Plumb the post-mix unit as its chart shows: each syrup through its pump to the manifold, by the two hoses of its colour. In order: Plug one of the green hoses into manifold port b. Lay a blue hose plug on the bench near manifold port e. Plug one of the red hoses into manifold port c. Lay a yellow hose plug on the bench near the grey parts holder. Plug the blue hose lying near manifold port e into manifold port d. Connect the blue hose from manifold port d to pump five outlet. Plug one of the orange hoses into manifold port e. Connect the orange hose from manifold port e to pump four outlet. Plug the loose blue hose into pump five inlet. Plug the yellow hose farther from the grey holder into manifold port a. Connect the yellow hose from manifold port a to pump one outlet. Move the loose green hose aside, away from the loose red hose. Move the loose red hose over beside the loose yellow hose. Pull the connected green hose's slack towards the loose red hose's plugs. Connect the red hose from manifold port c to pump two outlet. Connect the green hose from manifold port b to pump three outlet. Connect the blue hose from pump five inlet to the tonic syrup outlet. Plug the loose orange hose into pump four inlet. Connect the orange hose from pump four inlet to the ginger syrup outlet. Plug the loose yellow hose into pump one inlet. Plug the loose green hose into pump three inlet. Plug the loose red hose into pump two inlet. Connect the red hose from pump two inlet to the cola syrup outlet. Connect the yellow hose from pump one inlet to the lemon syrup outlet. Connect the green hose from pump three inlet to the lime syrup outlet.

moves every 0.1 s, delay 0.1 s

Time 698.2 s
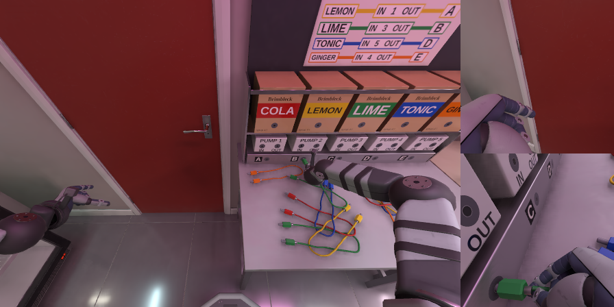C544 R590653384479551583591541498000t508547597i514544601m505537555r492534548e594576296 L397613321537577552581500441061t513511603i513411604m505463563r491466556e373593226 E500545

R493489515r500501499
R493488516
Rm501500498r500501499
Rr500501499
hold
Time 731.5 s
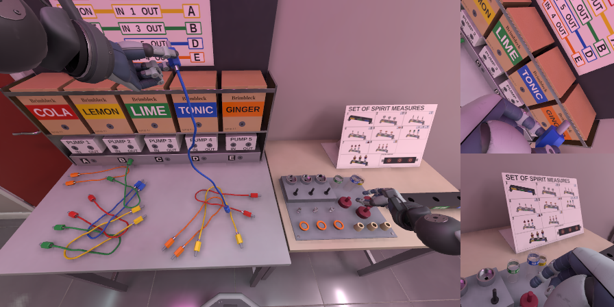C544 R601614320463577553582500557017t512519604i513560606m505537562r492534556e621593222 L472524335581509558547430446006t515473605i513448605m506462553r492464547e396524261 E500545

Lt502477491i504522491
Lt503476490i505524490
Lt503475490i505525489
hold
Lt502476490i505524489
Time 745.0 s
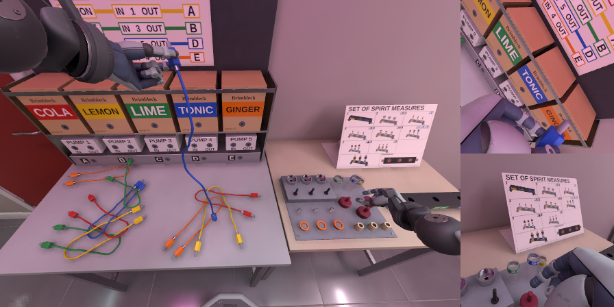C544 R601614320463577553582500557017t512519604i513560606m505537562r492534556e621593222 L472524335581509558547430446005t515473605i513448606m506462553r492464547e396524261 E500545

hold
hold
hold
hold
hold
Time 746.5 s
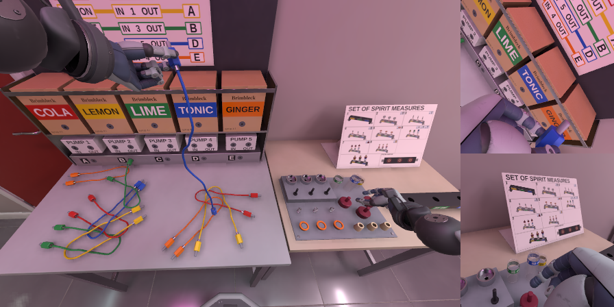C544 R601614320463577553582500557017t512519604i513560606m505537562r492534556e621593222 L472524335581509558547430446005t515473605i513448606m506462553r492464547e396524261 E500545

L522503527502508505500
L526503531503509505500
L528503532504510505500
L527503531504510505500t501486495
L526502530504510505500t501484495i502517494
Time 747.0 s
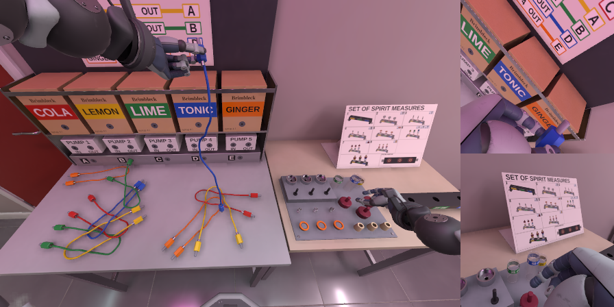C544 R601614320464577553582500557017t512519604i513560606m505537562r492534556e621593222 L484526349588513546543436436005t515473605i513448606m506462553r492464547e405522271 E500545

L526502530504510505500
L527503532504509505500
L527505532504509505500t501482494i503518493
L526511530504511506500
L523517526504512507500t502484495i503517494
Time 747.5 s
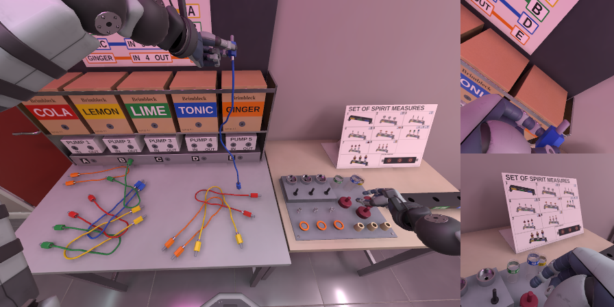C544 R601614320464577553582500557017t512519604i513560606m505537562r492534556e621593222 L500528366593520531537445425006t514473605i513448606m506462553r492464547e421523283 E500545

L517526520503512509500t501487496i502514495
L512534513502511510500t501488496i502512496
L507538506502510511500t500493498i501508498
L503540501501510511500m500500501r500500501
L501541499501509511500t501491498
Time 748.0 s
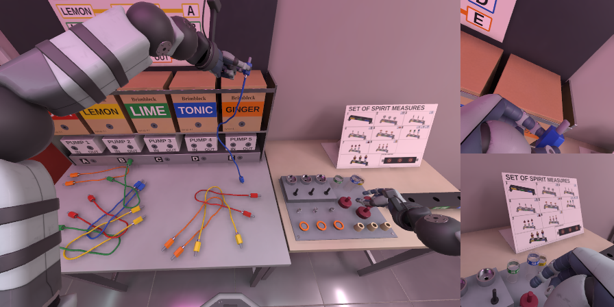C544 R601614319463577553582500557017t512519604i513560606m505537562r492534556e621593221 L509544376593536511528455415006t514474605i513448606m506462553r492464547e431528292 E500545

L502542499501509511500
L502541499501509511500t501492498
L503541499501509512500t501493498m500501501
L502541499501508512500i501508498r500501501e511512510
L502541499501508512500t500494498i501507498m500500502
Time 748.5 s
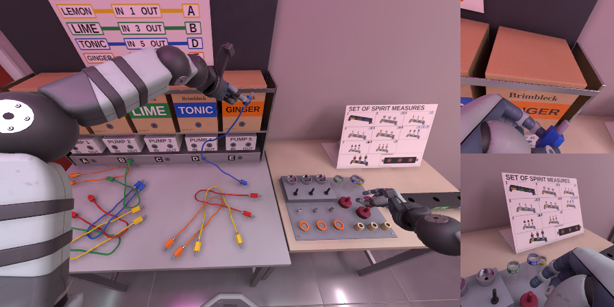C544 R601614319463577553582500557017t512519604i513560606m505537562r492534556e621593221 L511567376584554497522461410006t514474605i513447606m506462554r492464548e434532296 E500545

L502541499501508511500m500500502r500501501
L502541499502508512500r500500501
L502541498502507512500t501491498i502509497
L503541498502507512500t501488497i502512496m500500499r500500499
L503541498502507511500m500500498r500499498
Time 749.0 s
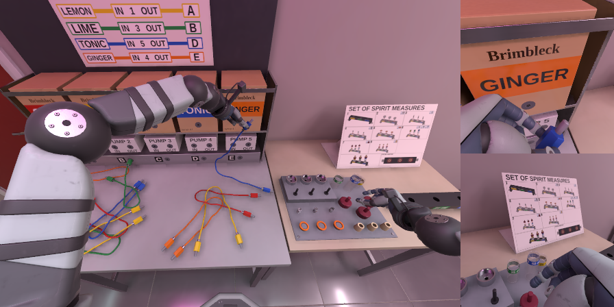C544 R601614319463577553582500557017t512519604i513560606m505537562r492534556e621593221 L512591375568572487516468406006t514474605i513448606m506463556r492465549e441538300 E500545

L503540499503507511500t501487496i501512496
L502532499502505509500m500499498
L501521499501504506500r500500499
L499510498501502503500
hold
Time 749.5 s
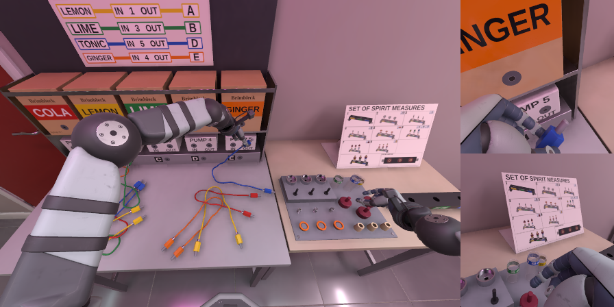C544 R601614319463577553582500557017t512519604i513560606m505537562r492534556e621593221 L513610375553583483510474404006t514474605i513448605m506462553r492464547e449544303 E500545

hold
L499499498
hold
hold
hold
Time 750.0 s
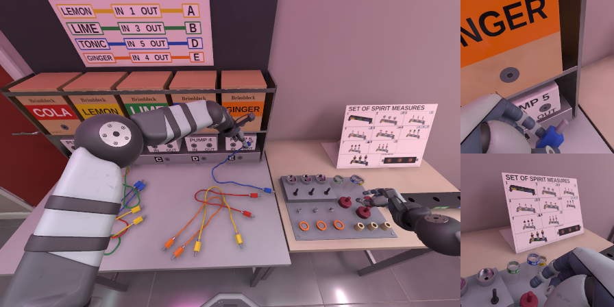C544 R601614319463577553582500557017t512519604i513560606m505537562r492534556e621593221 L513611375552584483510474404006t514474605i513448605m506462553r492464547e449545303 E500545

hold
hold
hold
L498510500502501502500
L497522501504502504500
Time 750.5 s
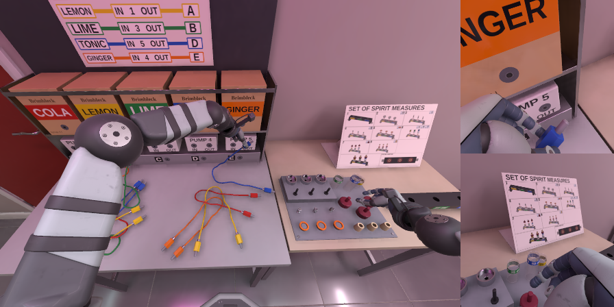C544 R601614319463577553582500557017t512519604i513560606m505537562r492534556e621593221 L513611375552584483510475404006t514474605i513448605m506462553r492464547e449545303 E500545

L497532500506503506500
L496537501507504506500
L496540501507504506500
L496539501507503507500
L496539500508503507500
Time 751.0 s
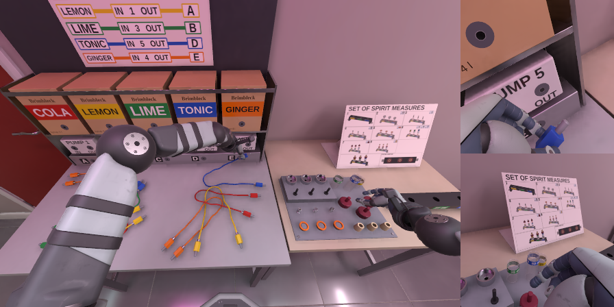C544 R601614319463577553582500557017t512519604i513560606m505537562r492534556e621593221 L512631376541591490506487401006t514474605i513448605m506462553r492464547e452552306 E500545

L496539500508503506500
L496538500507503506500
L496535501506502505500
L498529500
L498522499502500501500
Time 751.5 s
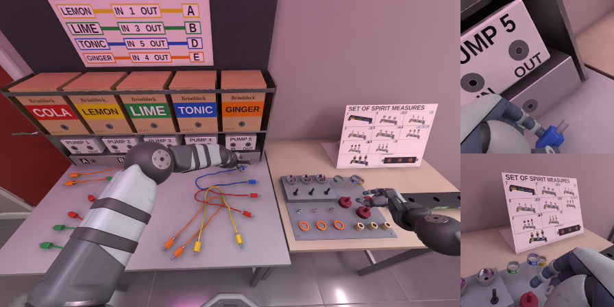C544 R601614319463577553582500557017t512519604i513560606m505537562r492534556e621593221 L510651378531595500501499400006t514474605i513448605m506462553r492464547e457563308 E500545

L498515499
L499510499
L499504499
hold
hold
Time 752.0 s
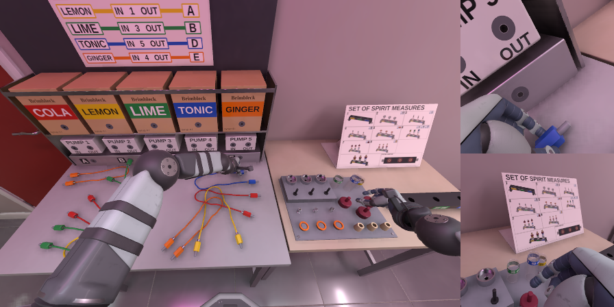C544 R601614319463577553582500557017t512519604i513560606m505537562r492534556e621593221 L510658378531595501501500400006t514474605i513448605m506462553r492464547e459569309 E500545

Lt501491497i501509497
Lt500496499i500504499
Lt500501500i500499500
hold
Lt500501500
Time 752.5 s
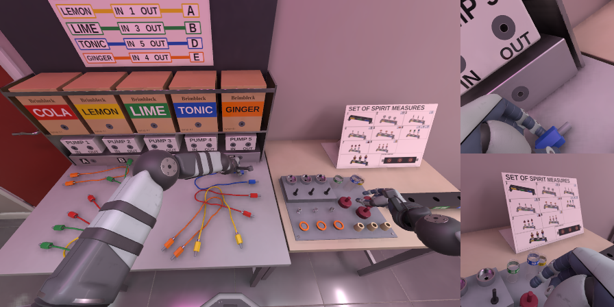C544 R601614319463577553582500557017t512519604i513560606m505537562r492534556e621593221 L510658378531595501501500400007t514475605i513447606m506462553r492464547e458569309 E500545

Li500499500
Lt500502500i500498500
Lt500506500i500494500m500500502r500501502
Lt499508500i500491500m500501505r500501504
Li500493500m500500505r500501504
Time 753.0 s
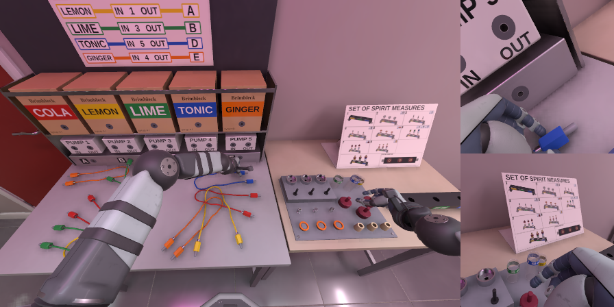C544 R601614319463577553582500557017t512519604i513560606m505537562r492534556e621593221 L510658378531595501501500400014t514479605i513442606m506462554r492465548e458569309 E500545

Lm500500505r500501505
Lm500501504r500501504
Lm500501504r500501504
Lt499500500
Li500501500
hold
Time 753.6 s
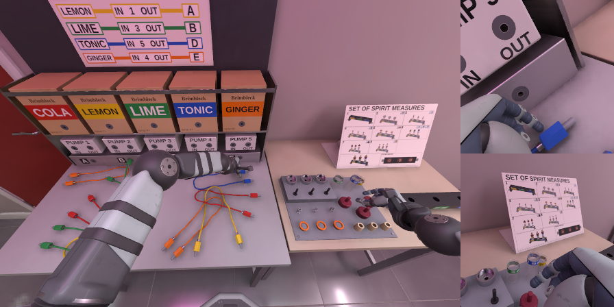C544 R601614319463577553582500557017t512519604i513560606m505537562r492534556e621593221 L510658378531595501501500400021t513484605i513437606m506463562r492466555e458569309 E500545

hold
L499491499
L499481499e496490500
L499473499
L499469498
L499465499
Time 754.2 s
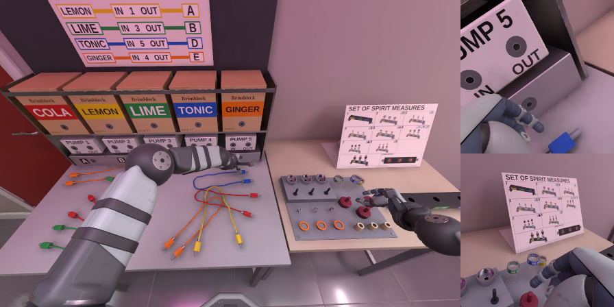C544 R601614319463577553582500557017t512519604i513560606m505537562r492534556e621593221 L510649378531595501501500400021t513484605i513438606m506463562r492467555e457565308 E500545

L499466499
L499473499
L499481499
L499489499
hold
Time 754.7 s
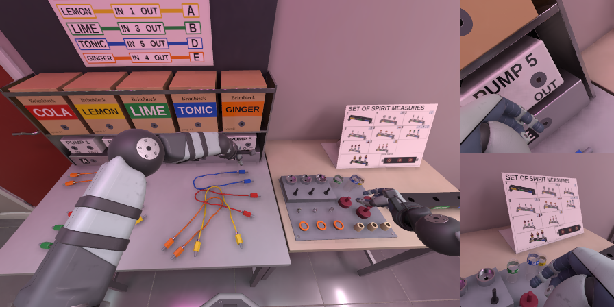C544 R601614319463577553582500557017t512519604i513560606m505537562r492534556e621593221 L510635378531595501501500400021t513484605i513438606m506463562r492467555e455554306 E500545

hold
hold
L497504485497501495500t500497499i500503499
L496508471495501489500t501491498i501509498m500500499r500500499
L494508463494501484500t500498500i500502500m499500500r500499500
L494506459492502482500t500494499i500506499
